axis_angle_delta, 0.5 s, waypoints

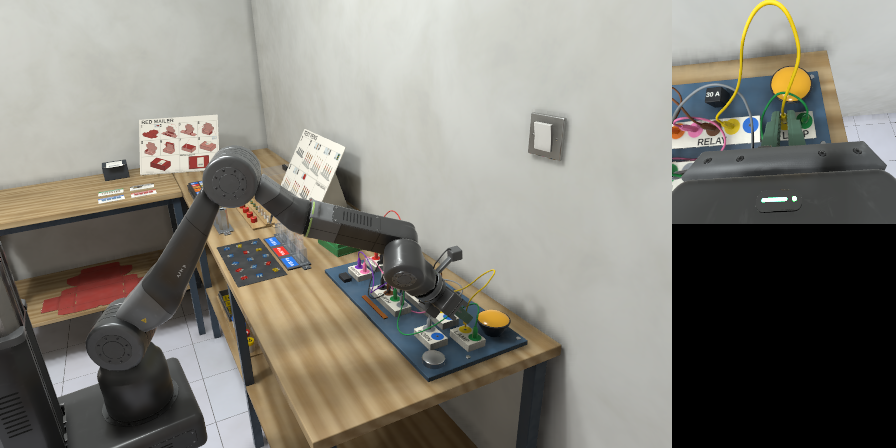R 720 -333 870, 68 -7 -73, -10 -99 0, 10. Base. Camera 52 -1012 1483, 44 81 -38, 87 -49 -6

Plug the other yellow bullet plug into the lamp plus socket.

position: 0.0 0.0 -1.6; gripper: 0.0
base: 0.0 0.0 0.0
